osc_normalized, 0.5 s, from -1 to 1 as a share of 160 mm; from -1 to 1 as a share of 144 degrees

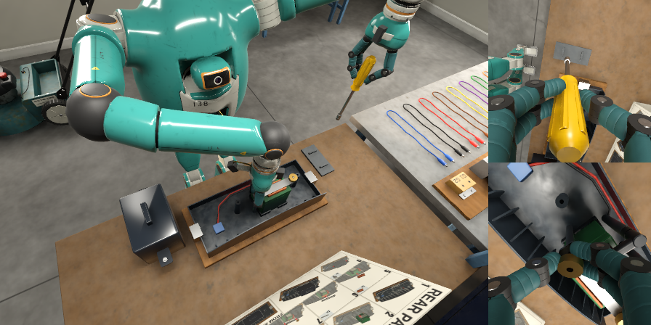R 479 -23 152, -2 1 -100, -82 57 2, 12, tips 0 -16 145, 12 8 145, -12 16 146. L 390 317 364, 0 0 -100, 99 16 0, 13, tips 0 16 145, 12 -12 145, -12 -16 146. Base. Camera 704 -227 742, -46 31 -83, 47 88 6

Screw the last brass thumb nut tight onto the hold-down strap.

[-0.020, -0.006, 0.000, 0.001, -0.002, -0.449, 1.00, 0.000, -0.024, 0.016, 0.000, 0.032, 0.012, 0.000, 0.025, 0.008, 0.000, 0.000, 0.000, 0.000, 0.000, 0.000, 1.00, 0.000, 0.000, 0.000, 0.000, 0.000, 0.000, 0.000, 0.000, 0.000, 0.000, 0.000, 0.000]
